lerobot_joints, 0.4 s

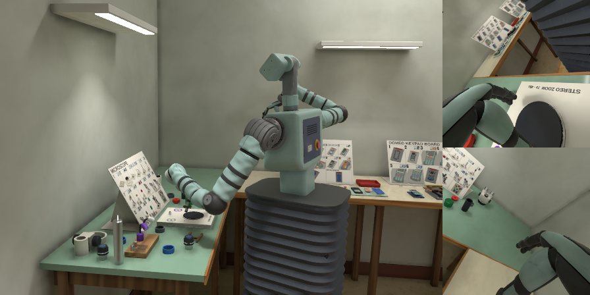R joints -49 82 80 119 128 -93 38, 303 -478 424, 0 0 -100, 100 6 0, 81, tips 13 -10 103, 18 89 104, 3 90 105. L joints 25 22 -16 93 100 -110 -31, 417 123 67, -1 -5 -100, 10 99 -5, 81, tips 12 10 103, 20 -90 104, 6 -90 105. Torso joints 278. Base. Camera -504 1468 631, 50 -85 -17, -86 -51 2
{"right_j1.pos": -49.1, "right_j2.pos": 81.9, "right_j3.pos": 80.5, "right_j4.pos": 118.8, "right_j5.pos": 128.0, "right_j6.pos": -93.1, "right_j7.pos": 37.5, "right_grip.pos": 100, "right_thumb_x.pos": 12.7, "right_thumb_y.pos": -10.5, "right_thumb_z.pos": 103.3, "right_index_x.pos": 17.8, "right_index_y.pos": 89.1, "right_index_z.pos": 104.2, "right_middle_x.pos": 3.4, "right_middle_y.pos": 89.7, "right_middle_z.pos": 105.2, "left_j1.pos": 25.3, "left_j2.pos": 21.8, "left_j3.pos": -16.1, "left_j4.pos": 93.2, "left_j5.pos": 100.1, "left_j6.pos": -109.8, "left_j7.pos": -30.9, "left_grip.pos": 100, "left_thumb_x.pos": 12.4, "left_thumb_y.pos": 10.4, "left_thumb_z.pos": 103.3, "left_index_x.pos": 20.3, "left_index_y.pos": -89.8, "left_index_z.pos": 103.9, "left_middle_x.pos": 5.7, "left_middle_y.pos": -90.0, "left_middle_z.pos": 105.2, "t1.pos": 277.7, "forward.pos": 0.0, "left.pos": 0.0, "turn_left.pos": 0.0}

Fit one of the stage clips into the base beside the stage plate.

{"right_j1.pos": -49.1, "right_j2.pos": 81.9, "right_j3.pos": 80.3, "right_j4.pos": 118.9, "right_j5.pos": 127.9, "right_j6.pos": -93.0, "right_j7.pos": 37.4, "right_grip.pos": 100, "right_thumb_x.pos": 12.6, "right_thumb_y.pos": -10.3, "right_thumb_z.pos": 103.3, "right_index_x.pos": 17.8, "right_index_y.pos": 89.0, "right_index_z.pos": 104.3, "right_middle_x.pos": 3.4, "right_middle_y.pos": 89.6, "right_middle_z.pos": 105.3, "left_j1.pos": 31.8, "left_j2.pos": 36.3, "left_j3.pos": -33.6, "left_j4.pos": 93.4, "left_j5.pos": 104.8, "left_j6.pos": -88.3, "left_j7.pos": -35.2, "left_grip.pos": 100, "left_thumb_x.pos": 12.6, "left_thumb_y.pos": 10.7, "left_thumb_z.pos": 103.1, "left_index_x.pos": 19.8, "left_index_y.pos": -90.5, "left_index_z.pos": 103.6, "left_middle_x.pos": 5.7, "left_middle_y.pos": -90.1, "left_middle_z.pos": 104.9, "t1.pos": 278.4, "forward.pos": 0.0, "left.pos": 0.0, "turn_left.pos": 0.0}
